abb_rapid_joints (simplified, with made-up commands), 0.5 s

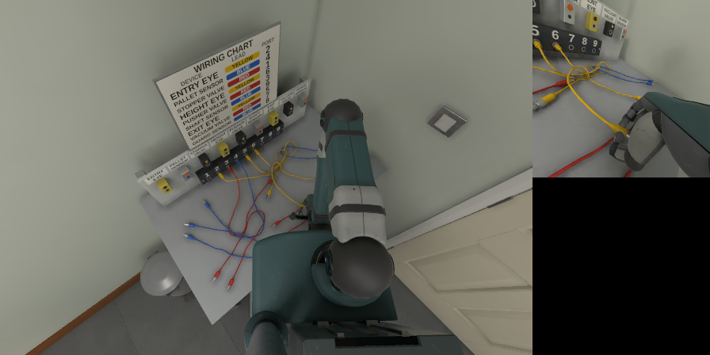R joints 4 81 138 -83 30, 352 9 24, 20 29 -94, 88 -46 5, 2, tips 17 34 106, 18 57 108, 6 44 64. Torso joints 859. Camera 5 171 941, 47 -1 -88, -2 -100 0
MoveAbsJ [4.1,81.3,138.2,-83.4,30.1], v10, fine, tool0;
g_MoveTo 1.7;
Set_thumb [16.9,33.8,106.0];
Set_index [18.3,57.3,108.3];
Set_middle [6.2,43.8,64.2];
Set_torso [858.5];

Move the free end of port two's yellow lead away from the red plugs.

MoveAbsJ [13.2,84.4,133.8,-82.1,29.8], v150, fine, tool0;
g_MoveTo 0.0;
Set_thumb [18.5,42.5,101.8];
Set_index [20.7,47.0,102.3];
Set_middle [6.3,44.5,63.0];
